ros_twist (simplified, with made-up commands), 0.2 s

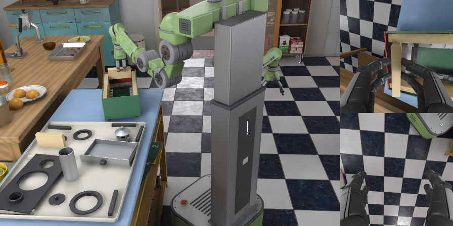R 65 -597 724, 0 0 -100, 69 72 0, 126, tips 18 -74 147, 18 74 147, -18 74 147, -18 -74 147. L 673 80 953, 23 -15 -96, -76 59 -27, 15, tips 19 15 146, 18 -17 146, -18 -16 146, -18 16 146. Base. Camera -993 1240 1756, 64 -59 -49, -70 -72 -5

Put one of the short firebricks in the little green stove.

right_twist: {linear: {x: 0.000, y: 0.000, z: 0.000}, angular: {x: 0.00, y: 0.00, z: 0.00}}
right_gripper: {position: 0.126}
right_thumb: {thumb_x: 0.000, thumb_y: 0.000, thumb_z: 0.000}
right_index: {index_x: 0.000, index_y: 0.000, index_z: 0.000}
right_middle: {middle_x: 0.000, middle_y: 0.000, middle_z: 0.000}
right_ring: {ring_x: 0.000, ring_y: 0.000, ring_z: 0.000}
left_twist: {linear: {x: 0.014, y: -0.006, z: -0.072}, angular: {x: 0.00, y: 0.00, z: 0.00}}
left_gripper: {position: 0.001}
left_thumb: {thumb_x: 0.000, thumb_y: 0.000, thumb_z: 0.000}
left_index: {index_x: 0.000, index_y: 0.000, index_z: 0.000}
left_middle: {middle_x: 0.000, middle_y: 0.000, middle_z: 0.000}
left_ring: {ring_x: 0.000, ring_y: 0.000, ring_z: 0.000}
cmd_vel: {linear: {x: 0.000, y: 0.000}, angular: {z: 0.00}}
